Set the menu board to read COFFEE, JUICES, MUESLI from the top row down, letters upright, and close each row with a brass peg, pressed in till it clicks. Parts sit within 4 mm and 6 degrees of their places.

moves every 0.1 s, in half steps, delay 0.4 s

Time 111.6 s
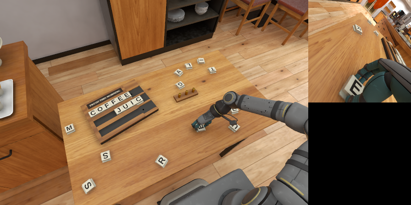C557 R555694341500600500402500478034t513515605i520561606m505561605e610603293

R474476525500530500500i499491498m500492497
R467486534500538500500
R460494540500544500500
R459498543500546500500m500492498
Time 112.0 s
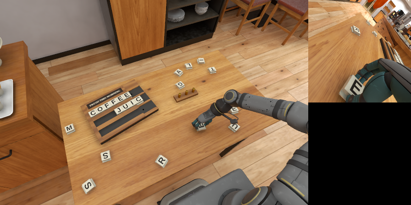C557 R554691341500600500402500480032t513516604i520560605m505561605e610601292

R459498543500546500500
R459494543501546502500
R459490543501548502500
R458486541501548502500
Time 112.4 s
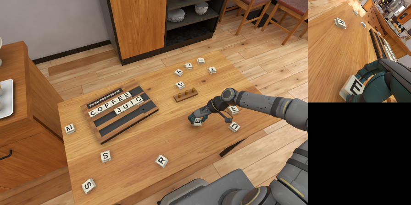C557 R549689347501600500400501501031t512517604i520560605m505560605e607598293

R459484543502548499500
R459484543502546499500
R459484543500546500500
R461484542500548500500
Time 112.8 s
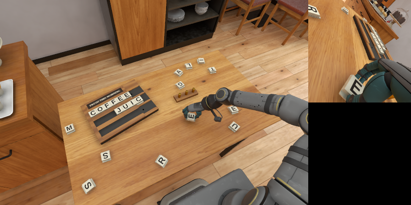C557 R543688353500600499404500527031t512517604i520560605m506560605e603596295

R461484542500548500500
R458482541502548499500
R459482543502546499500
R458482541502546499500t502517496
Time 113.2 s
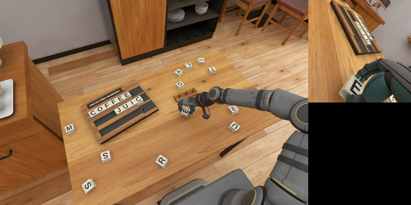C557 R536686360500600499414500551031t512517604i520560605m506560605e594591297

R467482534500538500500
R475482527502528499500
R486486515502516499500
hold
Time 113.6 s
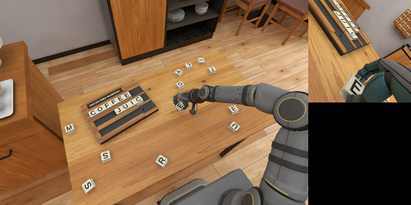C557 R529683367500600499430500572031t512517604i520560605m506560605e582585299

R499496503
hold
hold
B502503500
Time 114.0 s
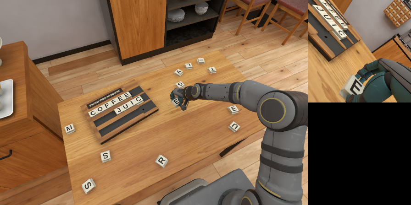C557 R525681371500600500442500582031t513517604i520560605m506560605e570582299

B510510500
R498500501 B520521499
B530531498
B538539498
B542543498
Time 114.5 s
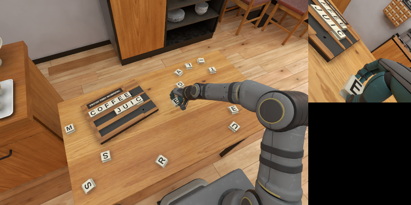C557 R525680371500600500443500582031t513517604i520560605m506560605e569582299

B542544498
B539541498
B534534498
B525525499
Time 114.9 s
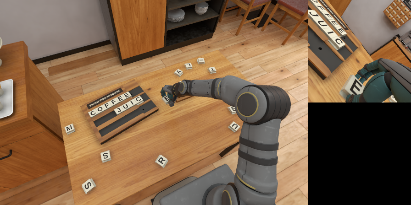C557 R511680376500600500443500582031t513517604i520560605m506560605e554582304

B514515499
hold
hold
hold
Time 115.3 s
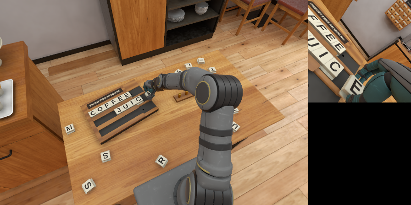C557 R489681385500600500443500582031t513517604i520560605m506560605e532582312

hold
hold
R499514504
R500528506503502501500t503516496m499491497
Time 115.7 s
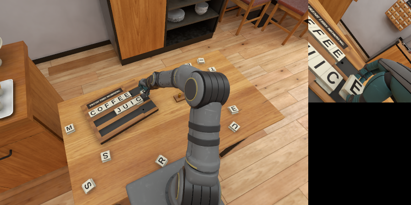C557 R485680386500600500444500583031t513517604i520560605m506560605e528582313

R498540507
R499544504
R501538502
R500530500
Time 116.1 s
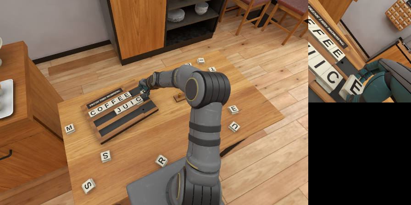C557 R485681386500600500444500583031t513517604i520560605m506560605e528582314

R497518499t500517497m500493498
R492510496
R481504487
R467502477
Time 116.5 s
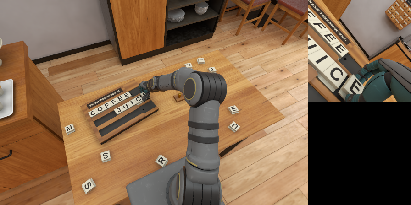C557 R484687387499600501444499583031t514516604i520560605m505560605e528586317

R455500470
R452500467t501513497i500494499m500494498
R460500473t500504500i500498500m500498500
R471500480t501499500i500501500m500501500
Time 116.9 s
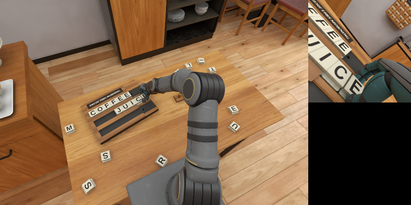C557 R484690387499600501444499583031t514516605i520560605m505560605e527587318

R484500488t501499500i500501500m500501500
Rt501498500i500502500m500502500
Rt501497500i500502500m500502500
Rt501494500i500505500m500505500
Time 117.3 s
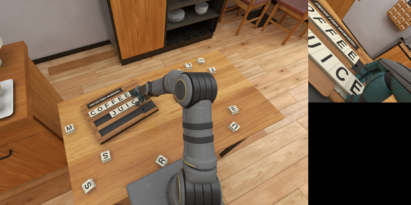C557 R476690382499600501444499583032t513516605i520560605m505560605e521585316

Ri500506500
Rt502493500i500507500
Rt502493500i500507500m500503500
R500496500t502490500i500509500m500505500
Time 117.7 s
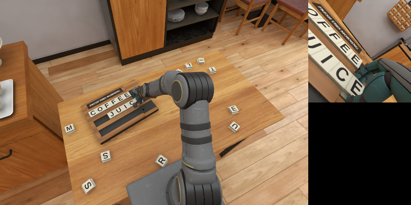C557 R474690380499600501444499583035t512515604i520562605m505563605e519585316

R502484499t502488500i500504500m500507500
R496476489500494500500t502488500i500501500
R490472474500486500500t500497500m500502500
R478480450500474500500t499503500m500499500
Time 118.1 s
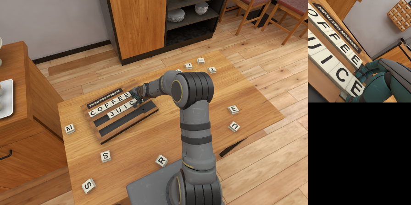C557 R474690380499600501444499583041t512514604i520569605m505566605e519585316

R467488429500464500500
R459494412500456500500t499504500
R456498403500452500500
R455498399500450500500
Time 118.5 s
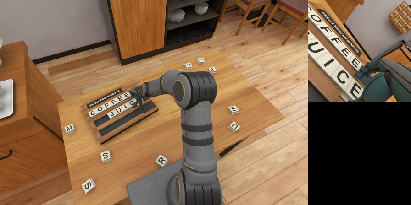C557 R473687378499600501441499581056t514503604i520571605m505572605e520583314

R453498399498450501500
R453498399498450501500
R453500399498450501500
R455500399500448500500
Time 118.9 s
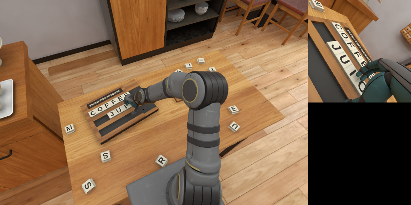C557 R467686364500600501424499564051t513508604i520571605m505571605e525580312

R455500399500448500500
R455500399497450499500
R453500399497450499500
R453500399497450499500
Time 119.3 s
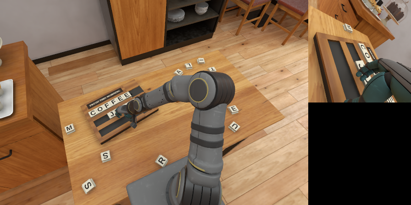C557 R459685347499600501409499541051t513508604i520571605m505571605e529580312

R453500399500450500500
R455500399498450501500
R455498399500450500500
R460500408498454501500
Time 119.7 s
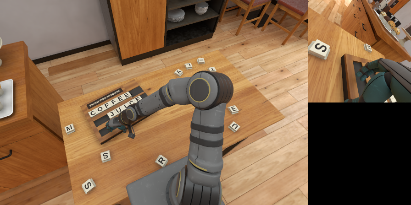C557 R452686331500600501401500513051t513508604i520571605m505571605e529581313

R468502426500464500500
R478504452498476501500
R488502475
hold
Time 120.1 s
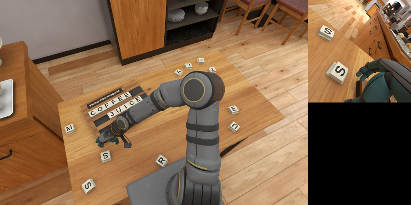C557 R445686315500600501401500485051t513508604i520571605m505571605e525583314

R499500498500498500500
hold
hold
hold
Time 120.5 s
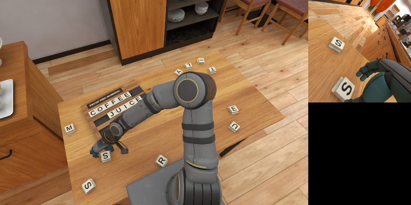C557 R441686307500600500404500472051t513508604i520571605m505571605e521584316

hold
R501498502
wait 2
R497516499500496500500
R496534495500494500500
R496544495
R497542497t500503500i500497500m500497500
R500532500t500506500i500495500m500495500
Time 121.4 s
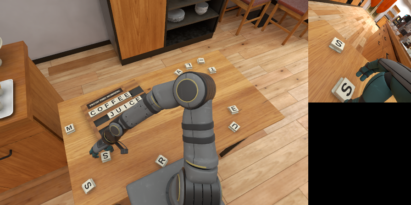C557 R441686307500600500404500472051t513508604i520571605m505571605e521584316

R500524500i500495500m500495500
R501512502t500505500i500495500m500495500
Rt500504500i500495500m500495500
Rt500504500i500495500m500495500
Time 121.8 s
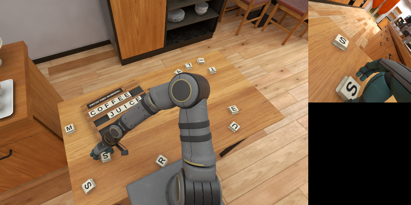C557 R440692306500600500405500469050t513508604i520571605m505570605e518588318

R501498502t500499500i500498500m501500500
R501488502t500506499m500498499
R501472502t501512498i499496499m500495498
R507454508500508500500t501518497i499493499m499493498
